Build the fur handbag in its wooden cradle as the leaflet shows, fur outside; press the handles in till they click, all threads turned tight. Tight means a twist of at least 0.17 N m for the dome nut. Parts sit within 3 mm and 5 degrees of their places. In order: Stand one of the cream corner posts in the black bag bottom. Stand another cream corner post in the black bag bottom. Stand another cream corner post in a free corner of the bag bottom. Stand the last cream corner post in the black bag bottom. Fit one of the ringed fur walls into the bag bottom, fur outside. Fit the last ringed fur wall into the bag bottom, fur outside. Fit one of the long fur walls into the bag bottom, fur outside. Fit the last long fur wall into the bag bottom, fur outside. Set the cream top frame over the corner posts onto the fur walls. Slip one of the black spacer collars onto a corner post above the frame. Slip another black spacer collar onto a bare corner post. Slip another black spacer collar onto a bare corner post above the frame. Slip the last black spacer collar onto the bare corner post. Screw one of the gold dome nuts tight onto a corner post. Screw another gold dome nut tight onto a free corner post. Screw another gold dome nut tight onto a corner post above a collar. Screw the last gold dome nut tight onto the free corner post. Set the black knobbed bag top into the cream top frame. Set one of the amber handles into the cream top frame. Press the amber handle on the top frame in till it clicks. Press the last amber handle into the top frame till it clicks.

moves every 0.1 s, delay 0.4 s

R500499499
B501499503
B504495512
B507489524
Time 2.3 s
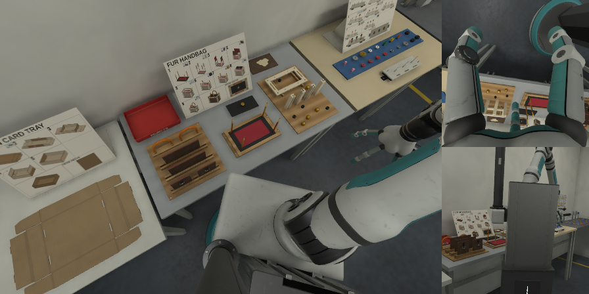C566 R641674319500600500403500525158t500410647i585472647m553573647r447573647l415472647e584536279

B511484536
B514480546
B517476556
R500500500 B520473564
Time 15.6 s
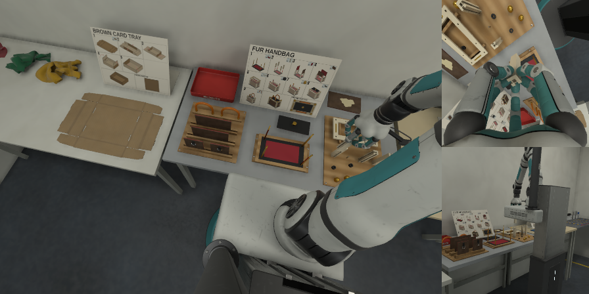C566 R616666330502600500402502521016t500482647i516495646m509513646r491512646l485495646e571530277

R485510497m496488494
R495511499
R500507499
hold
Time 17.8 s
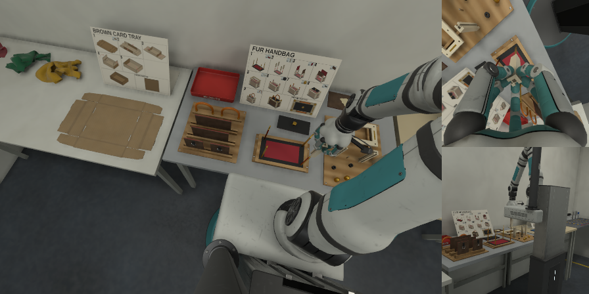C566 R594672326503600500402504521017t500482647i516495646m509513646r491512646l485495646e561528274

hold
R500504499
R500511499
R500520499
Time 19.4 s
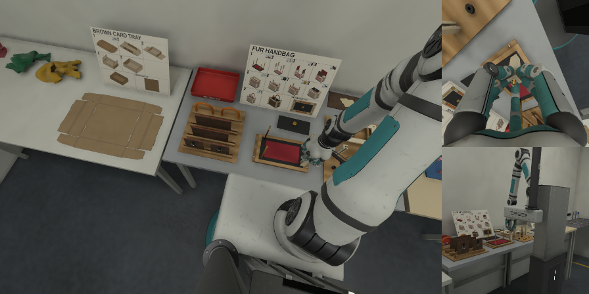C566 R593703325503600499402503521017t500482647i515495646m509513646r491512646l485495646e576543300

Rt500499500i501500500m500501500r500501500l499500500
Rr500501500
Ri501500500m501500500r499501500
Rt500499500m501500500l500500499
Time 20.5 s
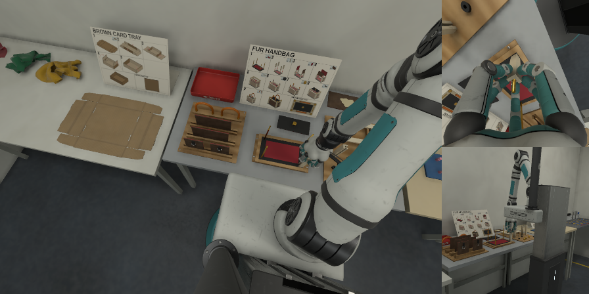C566 R593706326503600500402503521025t500477647i519494646m511516646r489516646l481494646e578545303

hold
R500494499
R500486499
R500475498
R500468498
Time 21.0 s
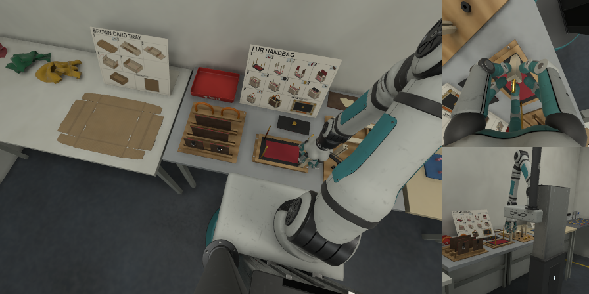C566 R593706326503600500402503521033t500475647i524492646m514521646r486520646l476493646e578545303

R501470499
R502477500500502500500
R505485501500509500500
R509492502500517500500
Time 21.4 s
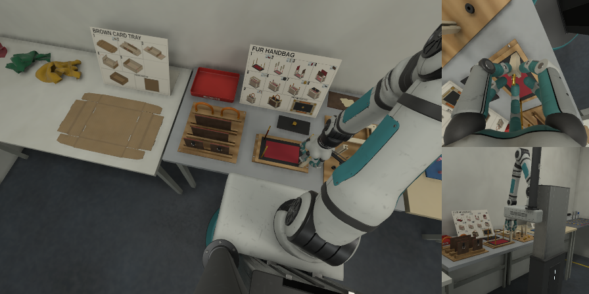C566 R593700325504600500402504521033t500475647i524492646m514521646r486520646l476493646e575541298

R515496504501528500500
R519498505501537500500
R522499505501543500500
R523501506501546500500
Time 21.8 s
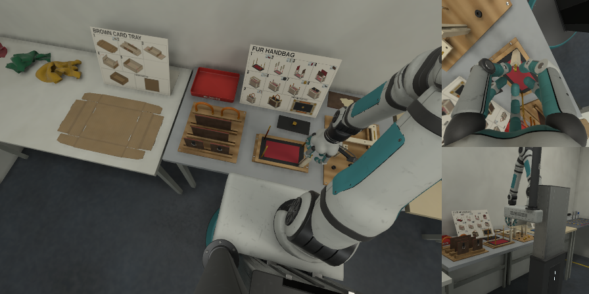C566 R594690326504600500404504527033t500475647i524492646m514521646r486520646l476493646e570535289

R523502506502546500500
R523502506502546500500
R523503505501546500500
R523503505501547500500
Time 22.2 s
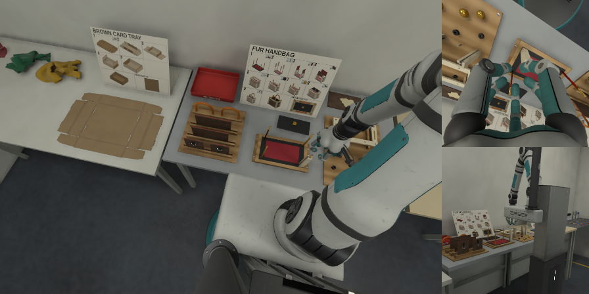C566 R602689328503600499430503571033t500475647i524492646m514521646r486520646l476493646e573536289

R523504506501547500500
R523504506501546500500
R523505506501546500500
R523505505501546500500
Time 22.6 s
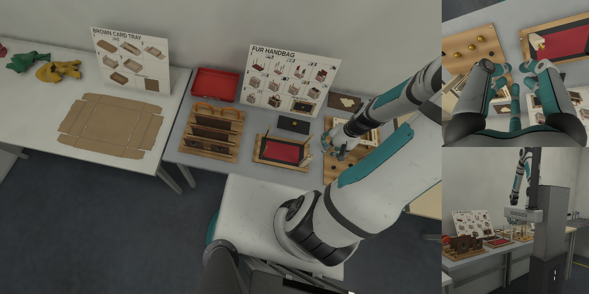C566 R612690331502600499493501600033t500475647i524492646m514521646r486520646l476493646e579539292

R522505505501546500500
R522506506501546500500
R522508506501546500500
R521508505501544500500
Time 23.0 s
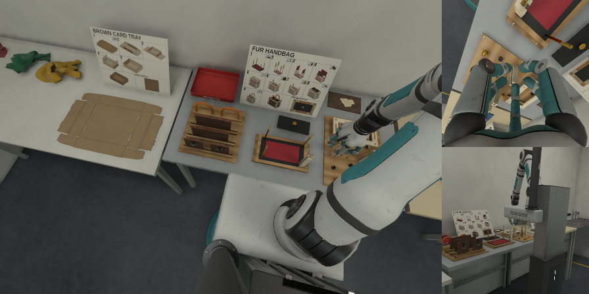C566 R622692334501600499560500580033t500475647i524492646m514521646r486520646l476493646e585543294

R517508504500536500500
R513508503500527500500
R508508501500516500500
R503508500501507500500
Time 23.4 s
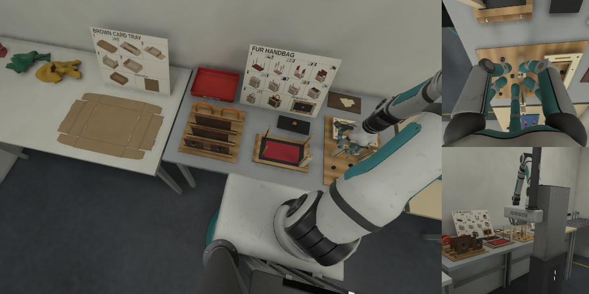C566 R632695337500600499597500523033t500475647i524492646m514521646r486520646l476493646e592548296

hold
R499501499
hold
hold
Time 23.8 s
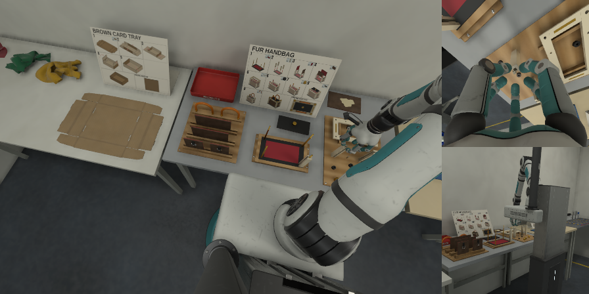C566 R638699338499600499598501480033t500475647i524492646m514521646r486520646l476493646e596553298

hold
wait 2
R499499499
hold
hold
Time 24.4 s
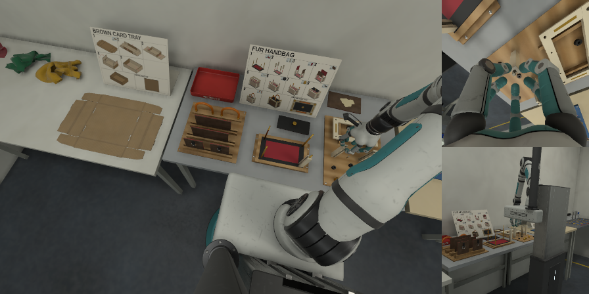C566 R638701338499600500598501479033t500475647i524492646m514521646r486520646l476493646e597554299

R499502500500500499500
R498506500
R498512499
R499515499500501500500
R499512499
R499507499
R499503499
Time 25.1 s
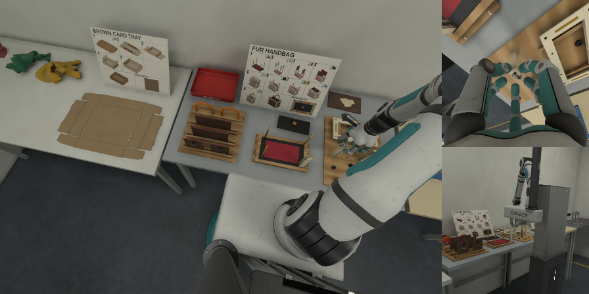C566 R638703338500600500598500479033t500475647i524492646m514521646r486520646l476493646e597554300

hold
R500499500
Rt500504500i497501500m498497500r502498500l503501500
Rt500505500i496502500m498496500r503497500l505501500
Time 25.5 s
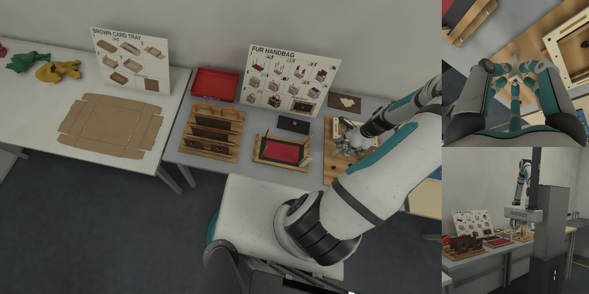C566 R637708338500600500598500478033t500475647i524492646m514521646r486520646l476493646e599558302

Rt500505500m498496500
Rt500505500i496502500m497496500r502496500l505501500
Rt500505500i496501500m497496500r502496500l505502500
Rt500505500i495501500m497496500r502496500l505502500
Rt500500499i495501500m500500499r500501500l505502500
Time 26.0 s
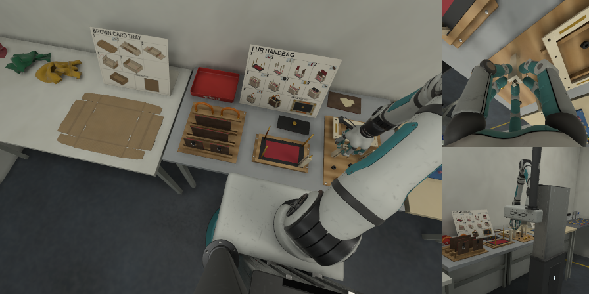C566 R637708338500600500598500478029t500478647i522493646m513519647r487519646l478493647e599558302

Rt500500499i495501500m500500499r500500499l501500499
Rt500505498i497501498m496495497r503495498l505501497
Rt500510496i492503495m493489495r507490495l510503494
Rt500513494i487504491m490485492r510486492l516505491
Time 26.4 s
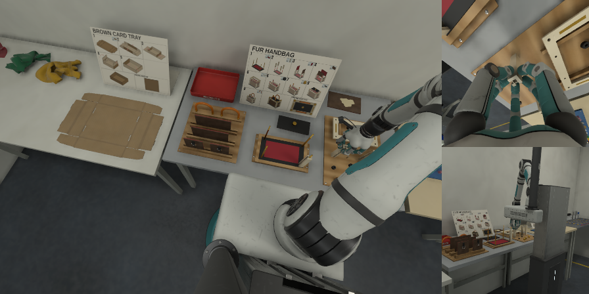C566 R637708338500600500598500478021t500483648i518494647m511516647r489516647l483495647e599558302

Rt500513493i486504491m490486491r509486491l516505491
Rm491486491
Rm492487492r507487492
hold
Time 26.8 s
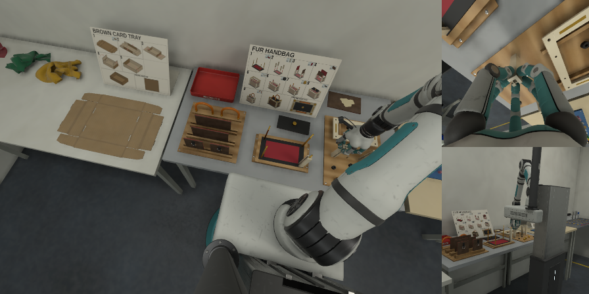C566 R637708338500600500598500478019t500483647i516495646m510515647r490515647l484495647e599558302

hold
R500494499
R500486499
R499476499m493486492r506487492l515504491
R498470499500501500500
R493468501500508500500
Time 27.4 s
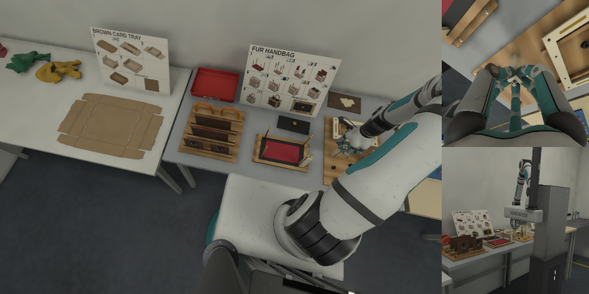C566 R637708338500600500598500478017t500484647i515495646m509514646r491514646l485495646e599558302

R486468503500516500500
R476466505500528500500
R467464508500538500500
R463465509500542501500
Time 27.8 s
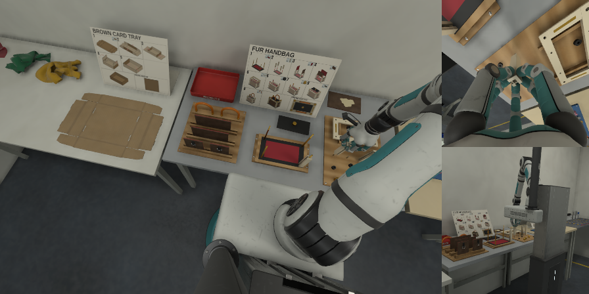C566 R637699338500600500597500478017t500484647i515495646m509514646r491514646l485495646e595552298

R463467509500544501500m494486492r505486492l515503491
R464471508500544501500
R465474508500543501500
R466477508501541501500
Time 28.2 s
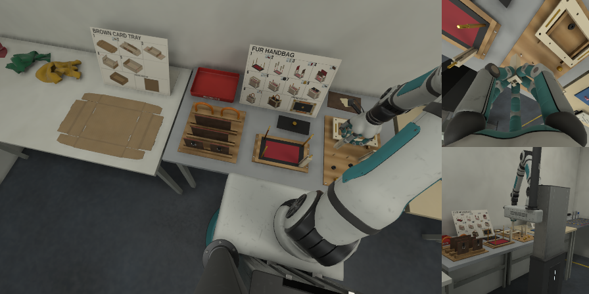C566 R628684341501600500581499441017t500484647i515495646m509514646r491514646l485495646e584542293

R468481508501539501500
R475489506500532502500
R482498504500522502500
R491505501500512501500
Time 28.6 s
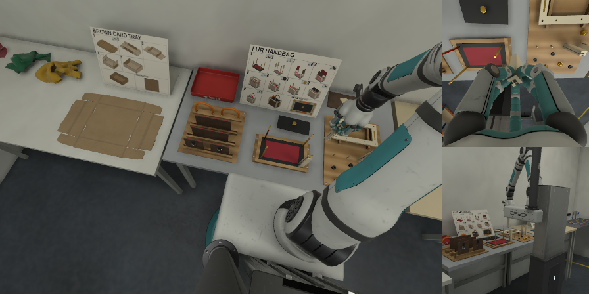C566 R612671346500600500529500404017t500484647i515495646m509514646r490514646l485495646e572535288

R497508499500505500500
R500506499i486504492m495486492r505486493
hold
hold
